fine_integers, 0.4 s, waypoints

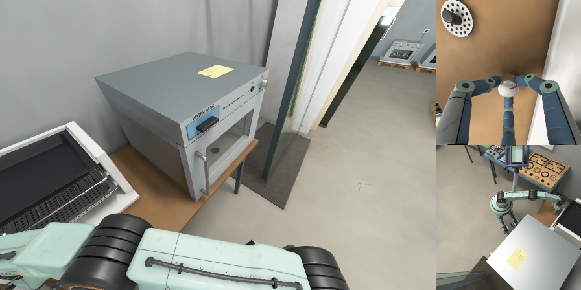R 374 563 17, 1 -1 -100, 99 -17 1, 30, tips 0 -23 145, 20 11 145, -20 12 145. Base. Head -32 44. Camera 51 167 672, 61 -38 -70, -53 -85 0
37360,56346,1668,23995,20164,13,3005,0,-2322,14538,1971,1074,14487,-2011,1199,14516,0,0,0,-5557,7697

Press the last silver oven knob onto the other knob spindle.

38055,52027,8998,24107,20431,585,1505,0,385,13035,-1231,-624,12284,1189,-798,12214,-6,0,-1,-5557,7697
